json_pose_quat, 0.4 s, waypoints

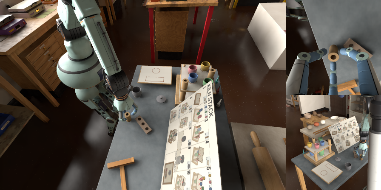R 345 -333 56, -1 0 -100, 76 -65 -1, 41, tips 0 -27 147, 25 14 147, -25 15 147. Base. Camera 559 -726 705, -18 62 -76, 98 18 -9
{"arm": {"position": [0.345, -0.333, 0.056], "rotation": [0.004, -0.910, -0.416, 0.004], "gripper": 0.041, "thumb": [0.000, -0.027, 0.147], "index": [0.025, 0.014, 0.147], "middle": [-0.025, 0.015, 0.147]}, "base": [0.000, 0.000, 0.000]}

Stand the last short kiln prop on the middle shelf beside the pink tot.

{"arm": {"position": [0.345, -0.333, 0.049], "rotation": [0.003, -0.910, -0.416, 0.003], "gripper": 0.024, "thumb": [0.000, -0.018, 0.147], "index": [0.019, 0.011, 0.147], "middle": [-0.017, 0.010, 0.147]}}
